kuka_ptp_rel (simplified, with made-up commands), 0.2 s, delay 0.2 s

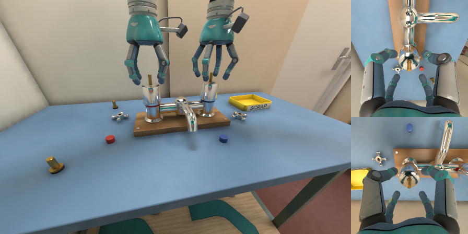R joints 82 49 -65 90 91 -96 13, 501 -195 153, -1 -1 -100, 71 70 -1, 68, tips 0 -40 123, 40 0 123, 0 41 123, -40 0 123. L joints 106 18 -93 63 -67 80 -73, 502 -14 151, -1 1 -100, -71 -70 0, 68, tips 0 41 124, 41 0 123, 0 -41 124, -40 0 123. Torso joints 448. Base. Camera 166 -18 216, 85 -17 -50, -20 -98 0

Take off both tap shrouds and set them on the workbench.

R: GRIP(67.2)
L: PTP_REL {A1 -0.02, A2 0.00, A3 -0.01, A4 0.06, A5 -0.02, A6 -0.04, A7 0.04}
L: GRIP(67.9)
